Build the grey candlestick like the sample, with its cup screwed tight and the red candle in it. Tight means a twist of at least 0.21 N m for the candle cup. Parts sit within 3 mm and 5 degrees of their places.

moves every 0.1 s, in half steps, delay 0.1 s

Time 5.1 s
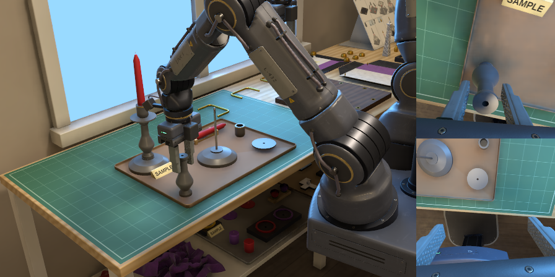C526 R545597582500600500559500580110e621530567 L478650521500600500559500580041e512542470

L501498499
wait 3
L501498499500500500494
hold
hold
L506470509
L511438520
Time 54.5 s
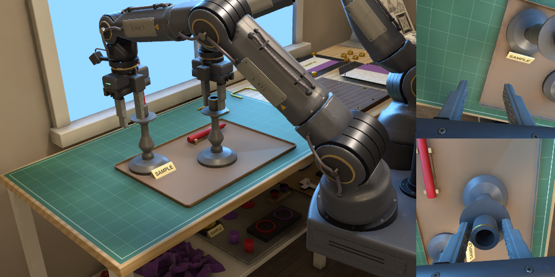C526 R499629567500600501580500440043e572544556 L448622529501600500559499580046e505551476

R501498499500390500500
R501498499500390500500
R503498500500390500500
R503498500500392500500
R503498500500388500500
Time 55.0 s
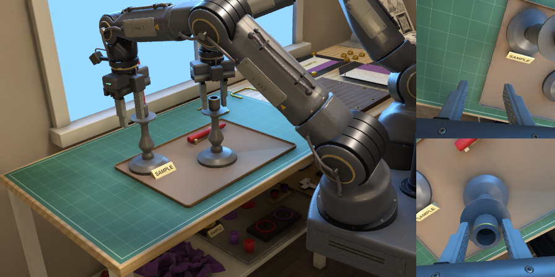C526 R499629567500600501592500538043e573545563 L448622529501600500559499580046e505551476

R503498500500390500500
R503500500500390500500
R501500499500388500500
R501500499500390500500e497520531
R503498500500390500500
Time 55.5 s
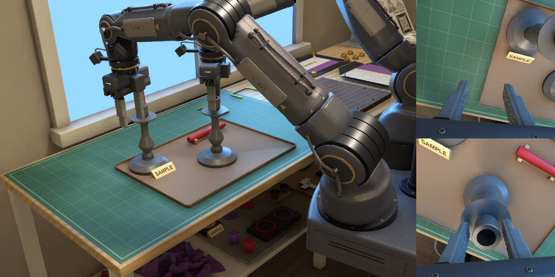C526 R499629567499600500513500599043e574548570 L448622529501600500559499580046e505551476

R503498500500392500500
R501498499500390500500
R503500500501392499500
R503500500500388500500
R501498499500390500500
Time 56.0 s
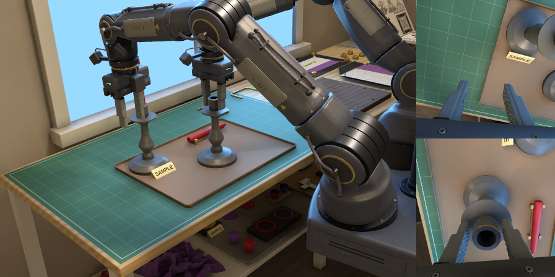C526 R499629567500600500420500560043e574552577 L448622529501600500559499580046e505551476

R503498500500388500500
R503498500500392500500
R503500500500390500500e497524525
R501500499500390500500
R503500500500390500481
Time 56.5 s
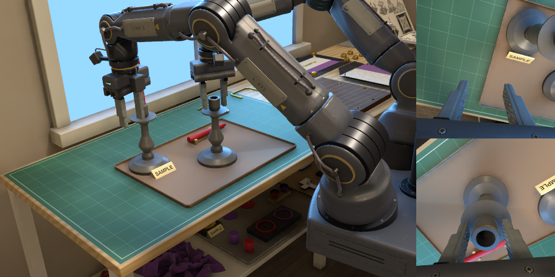C526 R499629567500600500408500461043e574557583 L448622529501600500559499580046e505550476

R503498500500392500500
R501498499500398500500
R501498499500434500500
hold
hold
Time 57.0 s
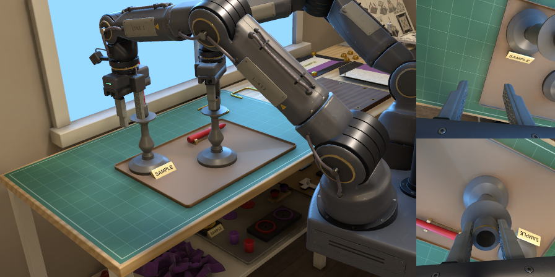C526 R499629567501600500473501404032e574561587 L449622529501600500559499580046e505550476

hold
R501498499500500500490
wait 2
R501500499500546500500
R501500499500594503500
R501500499501608501500e500488486
R501500499500610500500
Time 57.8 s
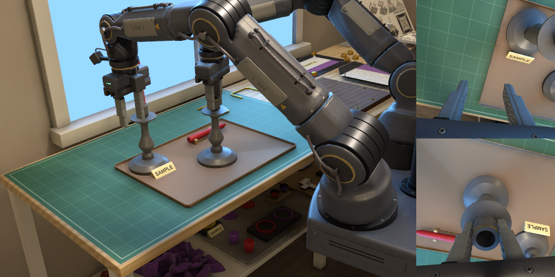C526 R499629567500600500443500418031e574559586 L449622529501600500559499580046e505550476

R501502499500612500500
R501502499500610500500
R501502499500610500500
R501502499500608500500
R503502500500610500500
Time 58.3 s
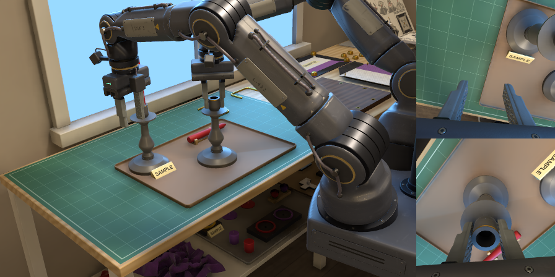C526 R498629567500600500400500508031e574555580 L449622529501600500559499580046e505551476

R503502500500612500500
R504502499500610500500e497490483
R504502499500610500500
R504502499500610500500
R504502499500610500500
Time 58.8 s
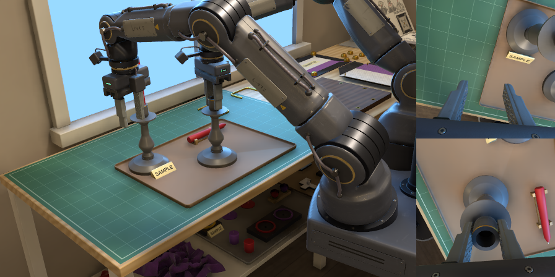C526 R498629567500600500457500590031e574551575 L448622529501600500559499580046e505551476

R504502499500610500500
R504502499500610500500
R504502499500610500500
R503502497500606500500
R503502497500586500500
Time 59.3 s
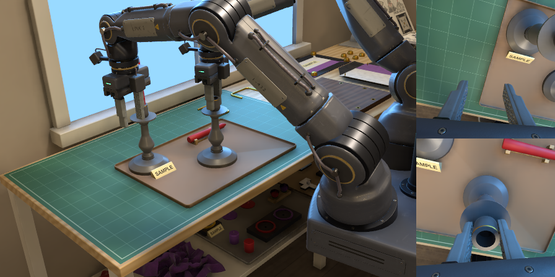C526 R498629567500600500557500582031e574547568 L448622529501600500559499580046e505551476

R504502496500566500500
R503502497500556500500
R503502497500554500500
R503502497500554500500e496500493
R503502497500554500500
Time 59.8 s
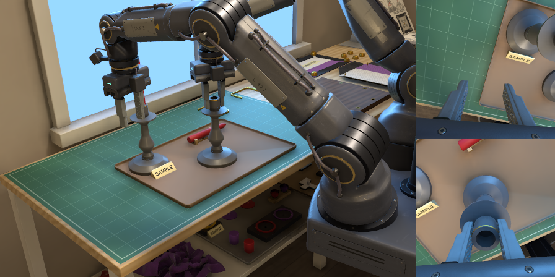C526 R498629567500600500596500529031e573545563 L449622529501600500559499580046e505551476

R503502497500554500500
R503502497500554500500
R503502497500538500500
R501498499500486500500
hold
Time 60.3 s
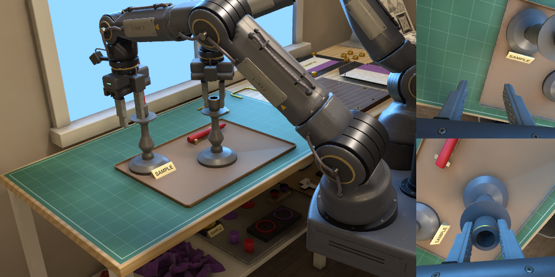C526 R499629567500600500599500483031e573545560 L448622529501600500559499580046e505551476

hold
hold
hold
R503502500500510500500
R503504500500520500500
R503504500500524500500
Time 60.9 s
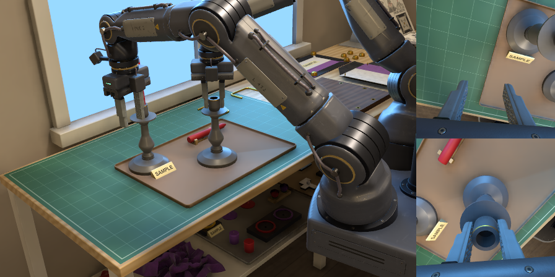C526 R498629567500600500600500492031e573545560 L448622529501600500559499580046e505551476

R503504500500526500500
R503504500500528500500
R503504500500526500500
R503504500500516500500
R501504501500508500500
